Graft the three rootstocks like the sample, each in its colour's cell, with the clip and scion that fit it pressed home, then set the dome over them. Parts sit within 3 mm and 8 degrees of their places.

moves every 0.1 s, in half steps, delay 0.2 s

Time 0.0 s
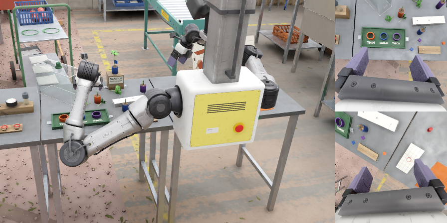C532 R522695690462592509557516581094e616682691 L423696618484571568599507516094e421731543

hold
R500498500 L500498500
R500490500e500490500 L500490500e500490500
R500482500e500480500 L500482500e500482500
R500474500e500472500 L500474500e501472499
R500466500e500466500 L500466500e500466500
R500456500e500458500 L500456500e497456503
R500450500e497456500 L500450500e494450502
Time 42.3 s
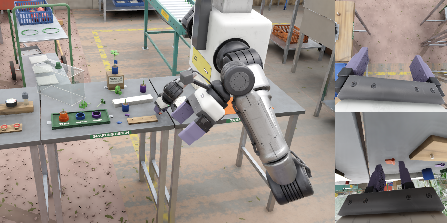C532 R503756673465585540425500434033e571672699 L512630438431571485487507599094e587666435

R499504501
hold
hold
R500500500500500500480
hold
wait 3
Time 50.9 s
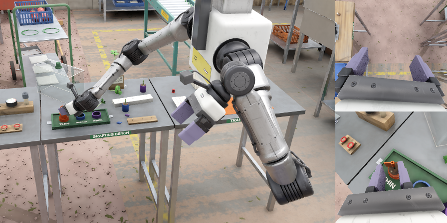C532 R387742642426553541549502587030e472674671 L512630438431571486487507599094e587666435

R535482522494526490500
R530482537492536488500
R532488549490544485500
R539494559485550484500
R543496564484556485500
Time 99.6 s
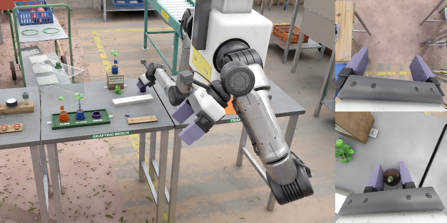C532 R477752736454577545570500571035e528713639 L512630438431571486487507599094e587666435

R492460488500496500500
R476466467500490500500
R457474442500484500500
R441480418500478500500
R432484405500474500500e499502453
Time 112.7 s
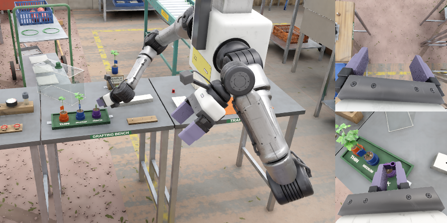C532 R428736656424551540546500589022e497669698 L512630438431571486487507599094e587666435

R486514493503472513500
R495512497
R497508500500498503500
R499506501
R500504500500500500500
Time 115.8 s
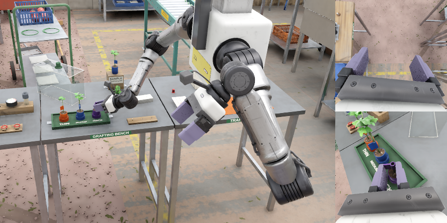C532 R425743654411540523525499597022e498672696 L512631438431571486487507599094e587666435

hold
hold
R500500500500500500511
hold
hold
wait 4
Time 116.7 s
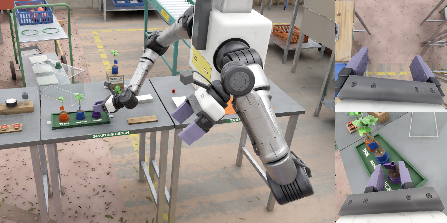C532 R425743654411540523525499597033e498672696 L512630438431571486487507599094e587666435

hold
R519494497499500499535
R536488498499504499500
R544482514499512496500
R545478532498520491500
R550470557495534488500
R555466577492544485500
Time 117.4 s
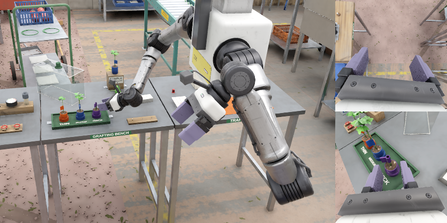C532 R434739657415544530533499594050e501668701 L512630438431571486487507599094e587666435

R554468588491550484500
R547474595488554484500
R531486598487554485500
R518500599485554486500
R507510601484556488500
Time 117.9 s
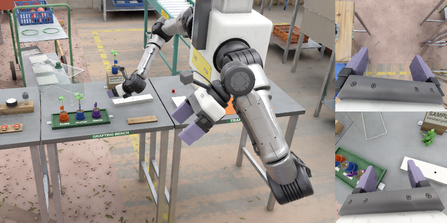C532 R447732684448560560575500566068e506655710 L512630438431571486487507599094e587666435

R498518600482554489500
R491524596481552490500
R486526590482550492500
R486522569486540496500
R489516547490526498500
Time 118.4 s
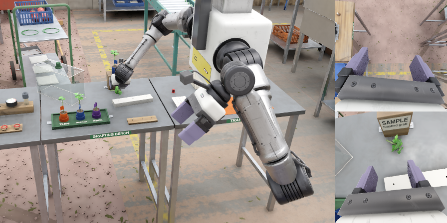C532 R445738710485574565598500522068e505650711 L512630438431571486487507599094e587666435

R496510522494514500500
R498504507
hold
hold
R502514514501498499500
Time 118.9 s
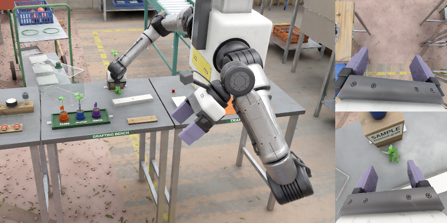C532 R444740714492577564599500513068e505651711 L512630438431571486487507599094e587666435

R504528531
R506534543
R504534544500498500500
R502530536
R501524523
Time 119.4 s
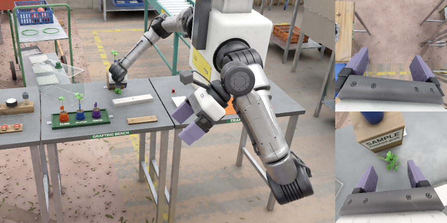C532 R445746723491576564599500514068e505654710 L512630438431571486487507599094e587666435

R499520517
R499520514
R498522513
R499522511
R500512506
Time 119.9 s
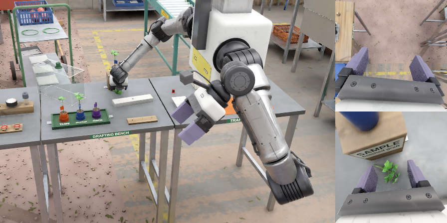C532 R445753728491576564599500514068e505658708 L512630438431571486487507599094e587666435

hold
hold
R500500500500500500497
hold
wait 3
R500500500500500500497
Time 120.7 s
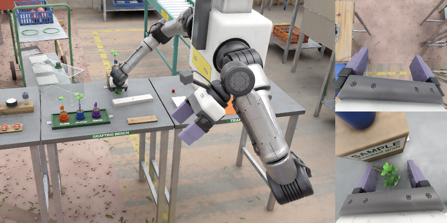C532 R445755728491576564599500515065e505659707 L512630438431571486487507599094e587666435

hold
R500500500500500500497
hold
R500500500500500500497
hold
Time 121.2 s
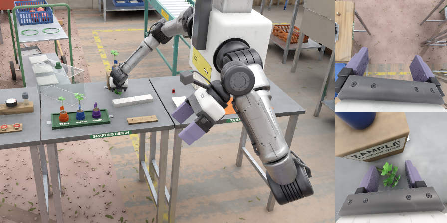C532 R445755728491576564599500515059e505659707 L512630438431571486487507599094e587666435

R500500500500500500497
hold
R500500500500500500497
hold
R500500500500500500497
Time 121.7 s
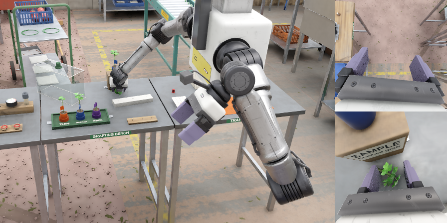C532 R445755728491576564599500514050e505659707 L512630438431571486487507599094e587666435

hold
R500500500500500500497
hold
R500500500500500500497
hold
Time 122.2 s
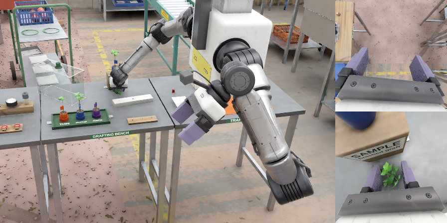C532 R445755728491576564599500514044e505659707 L512630438431571486487507599094e587666435

R500500500500500500497
hold
R500500500500500500497
hold
R500500500500500500497
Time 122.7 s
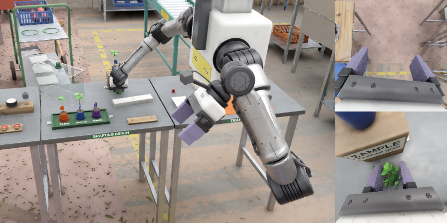C532 R445755728491576564599500514035e505659707 L512630438431571486487507599094e587666435

hold
hold
R500500500500500500497
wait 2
R499482496
R498464489500496500500
R487462477500480500500
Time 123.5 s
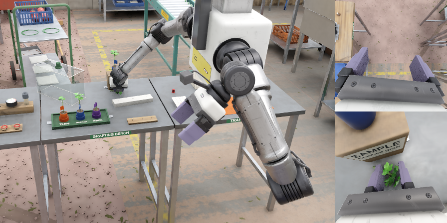C532 R445754728491577564599500514033e505658708 L512630438431571486487507599094e587666435

R477470462500464500500
R469480447500454500500
R464486441500446500500
R463486440500442500500
R463488440499442501500
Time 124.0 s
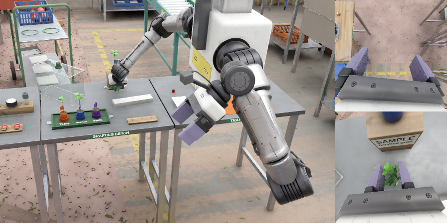C532 R439746718473576559591499542033e506652711 L512630438431571486487507599094e587666435

R464494438499442501500
R465498440500444500500
R472504450500454500500
R478510463500464500500
R485520471500472500500
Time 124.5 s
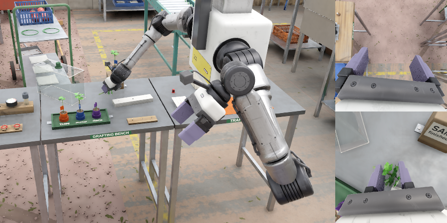C532 R429744702446576536556500583033e505651711 L512630438431571486487507599094e587666435

R487526477499480499500
R492528485497488500500
R496528493499494501500
R500528497
R501524499
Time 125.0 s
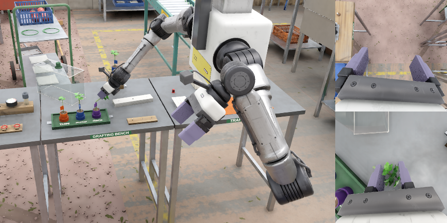C532 R426750695441577524538500593033e504656708 L512630438431571486487507599094e587666435

R500514500
hold
hold
hold
R500500500500500500514
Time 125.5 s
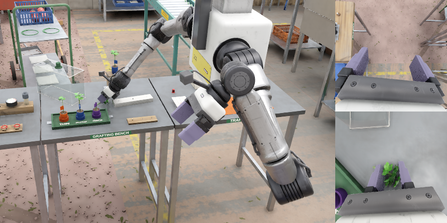C532 R426754695440577524537500593033e504659707 L512630438431571486487507599094e587666435

hold
hold
hold
hold
hold
R501498499
